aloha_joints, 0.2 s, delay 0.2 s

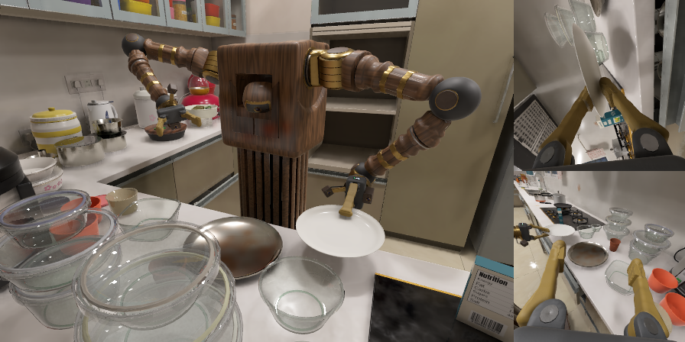R joints 127 58 17 143 104 -36 -21, 367 -111 243, 50 85 -15, 85 -52 -14, 100. L joints 75 71 18 128 -66 98 49, 302 381 67, 99 8 -14, -14 -1 -99, 3. Torso joints 431. Camera 900 533 421, -76 -53 -38, -56 83 -2
[1.305, 1.241, 0.316, 2.238, -1.150, 1.702, 0.854, 0.03, 2.209, 1.004, 0.295, 2.489, 1.821, -0.632, -0.371, 1.00, 0.431]

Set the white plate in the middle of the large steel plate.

[1.383, 1.319, 0.280, 2.296, -1.200, 1.657, 0.812, 0.00, 2.207, 1.004, 0.294, 2.488, 1.820, -0.633, -0.371, 1.00, 0.431]
